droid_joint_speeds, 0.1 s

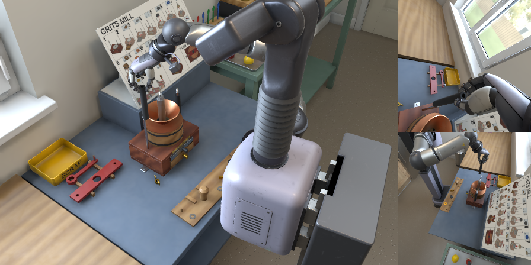R joints 103 79 92 110 -88 -65 5, 491 -249 1104, 4 -2 -100, 89 46 2, 10, tips 13 30 104, 20 53 105, 5 51 105, -8 36 47. Torso joints 817. Base. Camera -55 506 1795, 32 -65 -69, -90 -44 -1

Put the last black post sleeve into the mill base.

[-0.08, -0.07, 0.02, -0.05, -0.19, -0.03, 0.25, 1.00, 0.000, 0.000, 0.000, 0.000, 0.000, 0.000, 0.000, 0.000, 0.000, 0.000, 0.000, 0.000, 0.000, 0.000, 0.000, 0.00]
